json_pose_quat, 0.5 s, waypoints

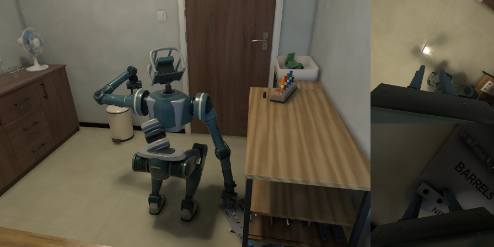R 41 -397 23, 1 1 -100, -9 -100 -1, 54. L 301 381 737, 8 3 -100, 34 -94 0, 36. Base. Camera -1472 -591 1486, 85 28 -45, 29 -96 -5
{"right": {"position": [0.041, -0.397, 0.023], "rotation": [0.005, -0.999, 0.047, -0.003], "gripper": 0.054}, "left": {"position": [0.301, 0.381, 0.737], "rotation": [0.005, -0.984, -0.174, -0.043], "gripper": 0.036}, "base": [0.000, 0.000, 0.000]}

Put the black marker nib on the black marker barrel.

{"right": {"position": [0.032, -0.394, 0.021], "rotation": [0.002, -0.992, 0.125, 0.002], "gripper": 0.000}, "left": {"position": [0.302, 0.381, 0.737]}}
